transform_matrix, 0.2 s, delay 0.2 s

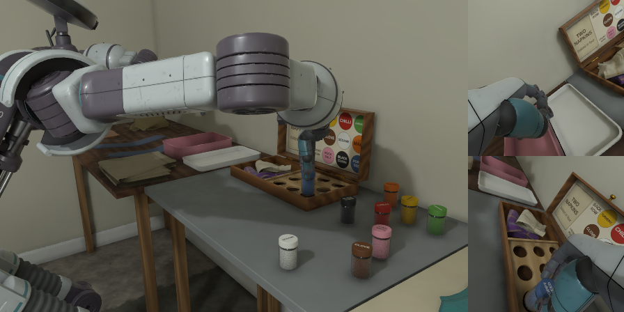R 712 -346 106, 1 1 -100, 68 73 1, 33, tips 22 32 153, 30 85 154, 5 86 154. L 646 277 206, 8 -1 -100, -98 17 -8, 0, tips 44 -96 117, 41 -136 150, 8 -50 80. Base. Camera -131 -1148 497, 56 78 -28, 81 -59 -4
right matrix: -0.730 0.683 0.008 0.712 0.683 0.730 0.013 -0.346 0.003 0.014 -1.000 0.106; gripper: 0.033; thumb: 0.022 0.032 0.153; index: 0.030 0.085 0.154; middle: 0.005 0.086 0.154
left matrix: -0.175 -0.982 0.075 0.646 -0.985 0.174 -0.013 0.277 -0.001 -0.076 -0.997 0.206; gripper: 0.000; thumb: 0.044 -0.096 0.117; index: 0.041 -0.136 0.150; middle: 0.008 -0.050 0.080
base: 0.000 0.000 0.000

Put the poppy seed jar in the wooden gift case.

right matrix: -0.730 0.684 0.009 0.713 0.684 0.730 0.013 -0.344 0.002 0.015 -1.000 0.104; gripper: 0.018; thumb: 0.024 0.053 0.147; index: 0.029 0.071 0.150; middle: 0.006 0.079 0.152
left matrix: -0.175 -0.982 0.075 0.646 -0.985 0.174 -0.013 0.277 0.000 -0.077 -0.997 0.207
